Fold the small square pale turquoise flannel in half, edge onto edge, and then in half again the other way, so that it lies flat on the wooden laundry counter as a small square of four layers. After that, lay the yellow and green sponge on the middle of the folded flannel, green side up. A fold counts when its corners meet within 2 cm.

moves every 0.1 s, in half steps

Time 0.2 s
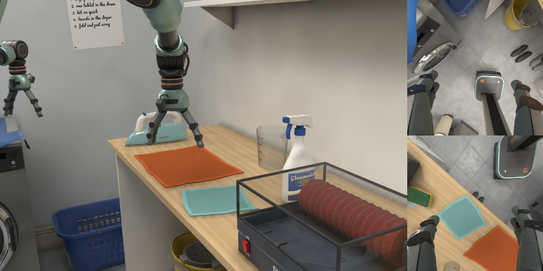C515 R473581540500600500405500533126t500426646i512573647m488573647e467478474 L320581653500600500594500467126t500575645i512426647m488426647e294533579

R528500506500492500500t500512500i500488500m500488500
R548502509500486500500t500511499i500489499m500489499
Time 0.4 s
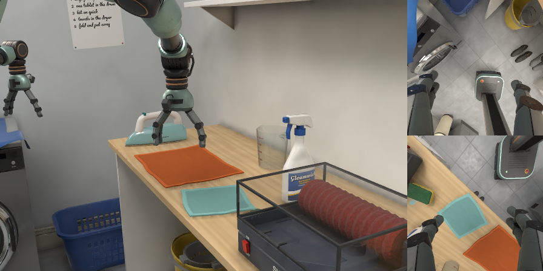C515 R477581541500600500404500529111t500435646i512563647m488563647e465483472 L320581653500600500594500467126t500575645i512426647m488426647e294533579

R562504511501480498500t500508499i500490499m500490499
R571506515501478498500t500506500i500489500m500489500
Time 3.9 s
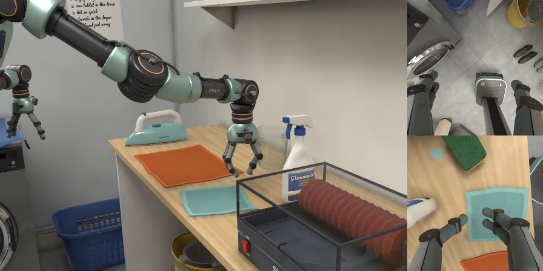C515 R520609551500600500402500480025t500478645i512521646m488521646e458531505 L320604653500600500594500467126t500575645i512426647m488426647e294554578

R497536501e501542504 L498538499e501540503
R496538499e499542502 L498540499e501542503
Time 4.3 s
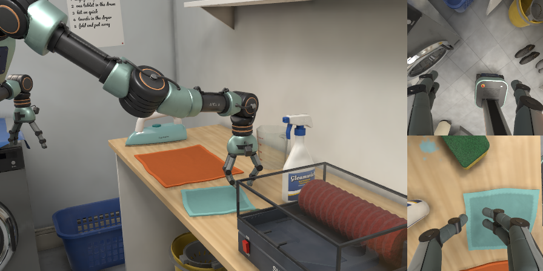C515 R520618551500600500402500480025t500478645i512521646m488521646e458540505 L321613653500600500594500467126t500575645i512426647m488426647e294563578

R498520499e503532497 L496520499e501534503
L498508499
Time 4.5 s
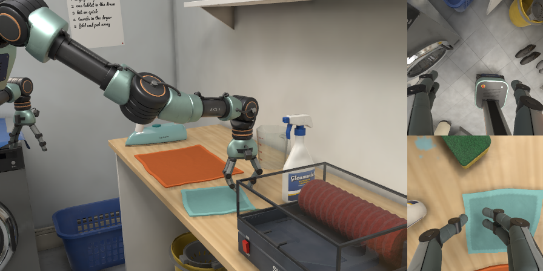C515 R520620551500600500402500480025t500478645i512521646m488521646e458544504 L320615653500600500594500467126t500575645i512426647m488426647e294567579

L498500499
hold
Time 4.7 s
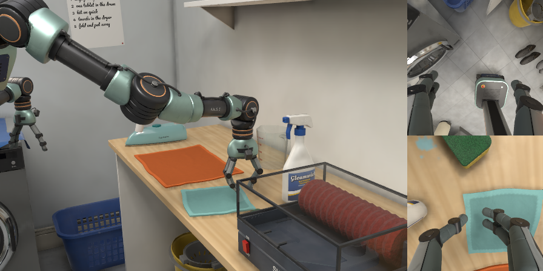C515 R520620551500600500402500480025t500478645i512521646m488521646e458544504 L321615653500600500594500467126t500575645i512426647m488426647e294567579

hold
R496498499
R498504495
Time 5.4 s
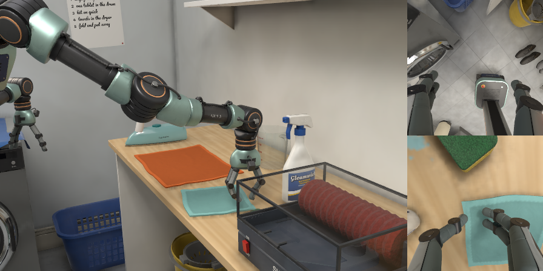C515 R522628548498600500402498480025t500478645i512521646m488521646e458544511 L320615653500600500594500467126t500575645i512426647m488426647e294567579

R497524497
R497508497
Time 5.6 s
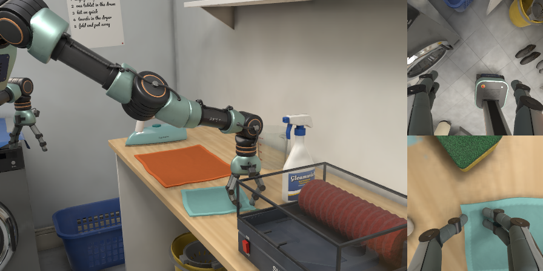C515 R522632548498600499402498480025t500478645i512521646m488521646e457544513 L321615653500600500594500467126t500575645i512426647m488426647e294567579

R497504497
R497506497
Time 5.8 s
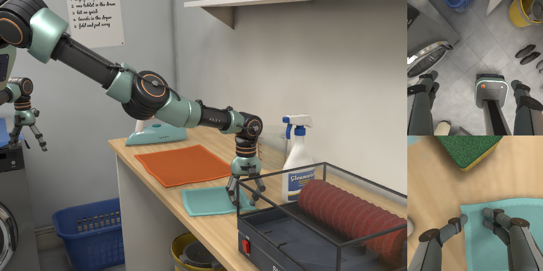C515 R522632548498600500402498480025t500478645i512521646m488521646e457544514 L320615653500600500594500467126t500575645i512426647m488426647e294567579

hold
hold
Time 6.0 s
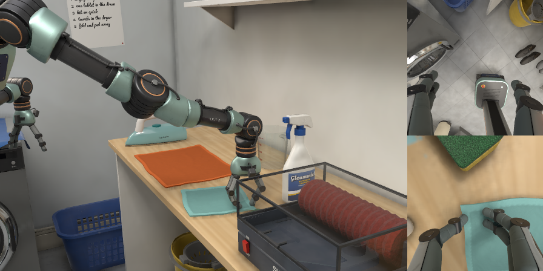C515 R522632548498600500402498480025t500479645i512521646m488521646e457544515 L320615653500600500594500467126t500575645i512426647m488426647e294567579

hold
R492504497499500502500t500504501i500496501m500496501 L501498498
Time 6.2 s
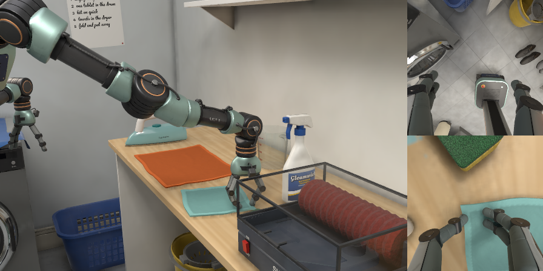C515 R522632548498600500402498480025t500479645i512521646m488521646e457544515 L320615653500600500594500467126t500575645i512426647m488426647e294567579

R491504497501500504500m500496500
R489504496t500505500i500495500m500495500
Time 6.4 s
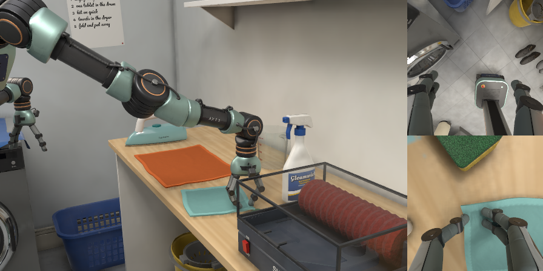C515 R522632548497600500402497480020t500482646i512518647m488519647e457543515 L320615653500600500594500467126t500575645i512426647m488426647e294567579

R487504495t500505500i500494500m500495500
R487504495t500505500i500494500m500495500
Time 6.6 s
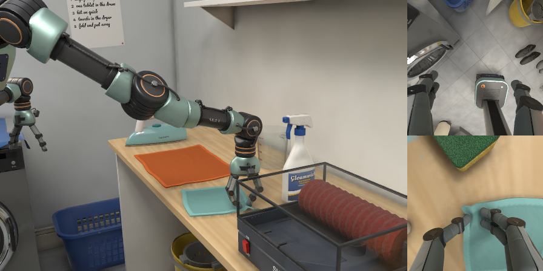C515 R521632548497600500402497480014t500485645i512515647m488515647e457544514 L320615653500600500594500467126t500575645i512426647m488426647e294567579

R487504495t500505500i500495500m500495500
R489504496t500505500i500494500m500495500
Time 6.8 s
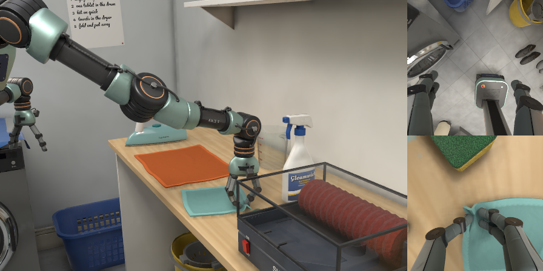C515 R520632548497600500402497480008t500488645i512512647m488512646e457545512 L320615653500600500594500467126t500575645i512426647m488426647e294567579

R489504496500500500500t500505500i500495500m500495500
R489504496t500504500i500495500m500495500
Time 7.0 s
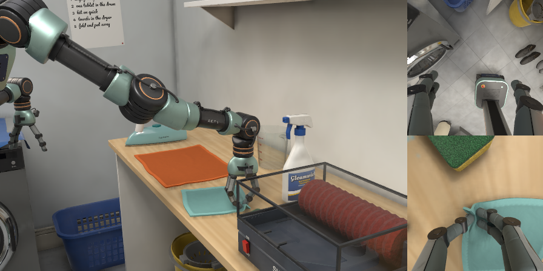C515 R519632548497600500402497480003t500490646i512510647m488510647e457546511 L320615653500600500594500467126t500575645i512426647m488426647e294567579

R489504496t500505500i500495500m500495500
Rt500500499i500494500m500495500
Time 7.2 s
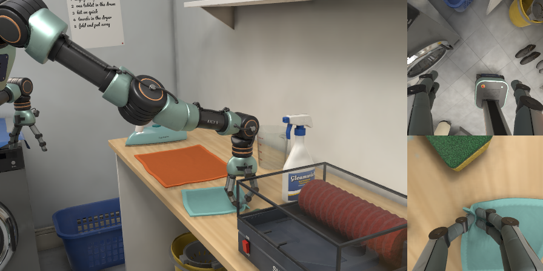C515 R519632548497600500402497480001t500490646i512508647m488508647e456546509 L320615653500600500594500467126t500575645i512426647m488426647e294567579

Ri500494500m500494500
Rt500500499i500493499m500494499
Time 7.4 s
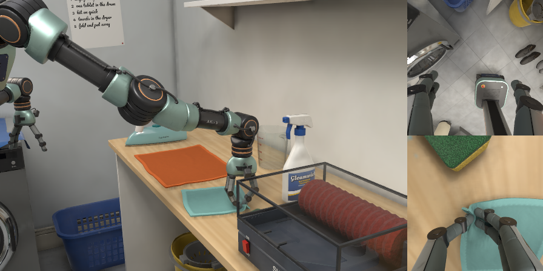C515 R518632548497600500402497480001t500488646i512506648m488506647e456546509 L320615653500600500594500467126t500575645i512426647m488426647e294567579

Ri500498499m500493499
Rt500504499i500496498m500497498
Rt500508497i500494497m500495497
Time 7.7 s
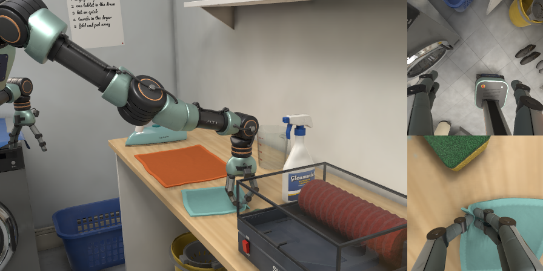C515 R518632548497600500402497480000t500488646i512505647m488505647e456546509 L320615653500600500594500467126t500575645i512426647m488426647e294567579

Rt500510496i500492496m500493496
hold
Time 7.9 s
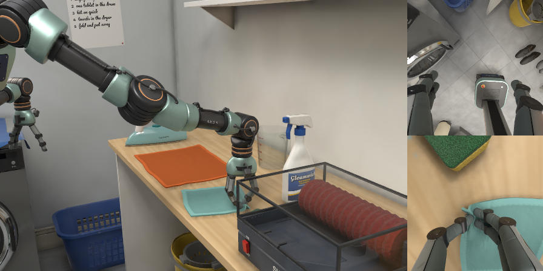C515 R519632548497600500402497480000t500489645i512505647m488505647e456546509 L320615653500600500594500467126t500575645i512426647m488426647e294567579

R495500496i500493497m500493497
R493482495501500498500t500508497m500494497
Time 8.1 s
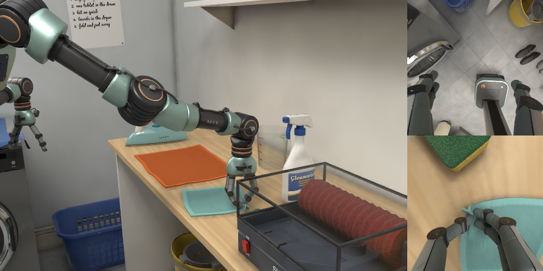C515 R518632548497600500402497480000t500489645i512505647m488505647e456547508 L320615653500600500594500467126t500575645i512426647m488426647e294567579

R489460494501500496500t500507498i500494498m500495498
R477438492t500506498i500495498
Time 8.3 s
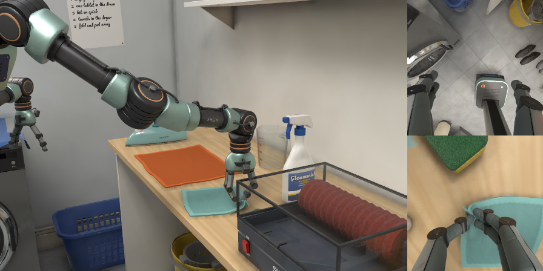C515 R517627547499600500402499480000t500489646i512505647m488505647e457547503 L321615653500600500594500467126t500575645i512426647m488426647e294567579

R460428488501500498500
R440442485m500496498
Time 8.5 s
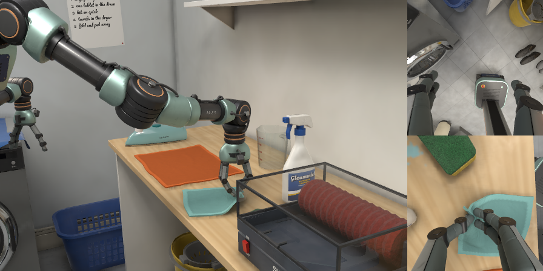C515 R513620546500600500402500480000t500489646i512505647m488505647e458544493 L321615653500600500594500467126t500575645i512426647m488426647e294567579

R427458484t500505498
R433480486i500495498
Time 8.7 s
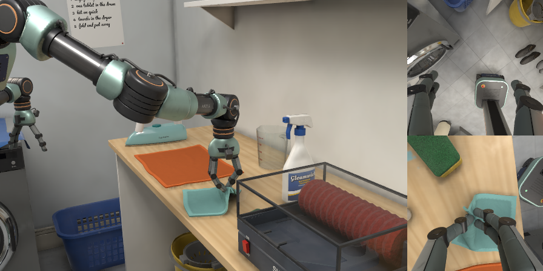C515 R505616544500600500402500480000t500489646i512505647m488505647e459539483 L320615653500600500594500467126t500575645i512426647m488426647e294567579

R445492489
R469498493
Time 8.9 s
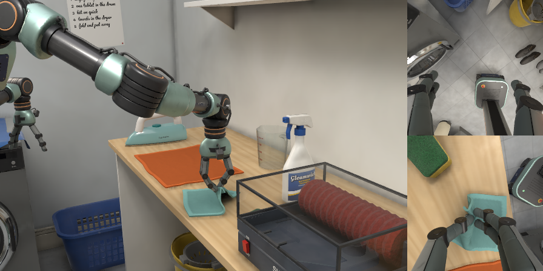C515 R500616544500600500402500480000t500489646i512505647m488505647e460535479 L320615653500600500594500467126t500575645i512426647m488426647e294567579

R489498496
R496498499
hold
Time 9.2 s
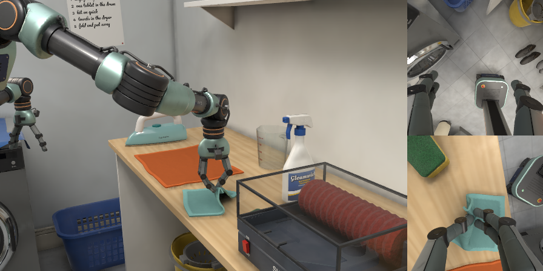C515 R499617544499600500402500480000t500489646i512505647m488505647e460534478 L321615653500600500594500467126t500575645i512426647m488426647e294567579

hold
R481508493500504500500
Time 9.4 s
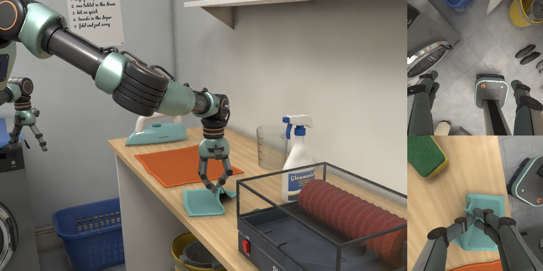C515 R499617543499600500402499480000t500489646i512505647m488505647e460534478 L321615653500600500594500467126t500575645i512426647m488426647e294567579

R464518487500508500500
R457530483500508500500
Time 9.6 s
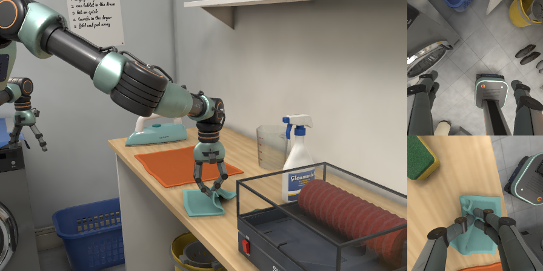C515 R495620542499600500401499483000t500489646i512505647m488505647e460534476 L321615653500600500594500467126t500575645i512426647m488426647e294567579

R457538483
R462538487500504500500
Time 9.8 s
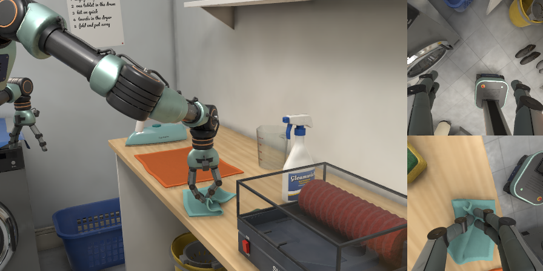C515 R490624540499600500401499485000t500489646i512505647m488505647e458535474 L320615653500600500594500467126t500575645i512426647m488426647e294567579

R472528490
R485514495
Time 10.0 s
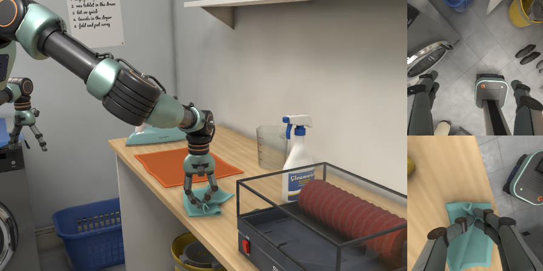C515 R488627540499600500401499486000t500489646i512505647m488505647e456538473 L320615653500600500594500467126t500575645i512426647m488426647e294567579

hold
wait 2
Rt500503499i500497499m500498499
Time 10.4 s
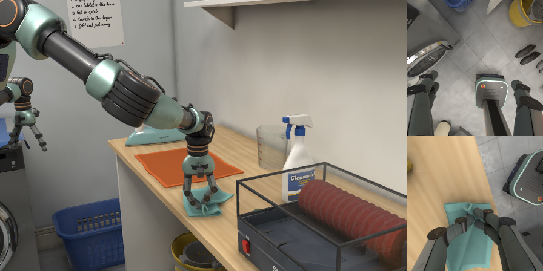C515 R488627540499600500401499486000t500489646i512505647m488505647e456538473 L320615653500600500594500467126t500575645i512426647m488426647e294567579

Rt500498500i500505500m500505500
Rt500491500i500513500m500513500
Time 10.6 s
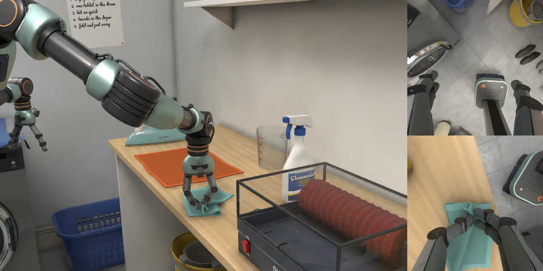C515 R488627540499600500401499486002t500488646i512507647m488507647e456538473 L320615653500600500594500467126t500575645i512426647m488426647e294567579

Rt500489500i500515500m500515500
Ri500512500
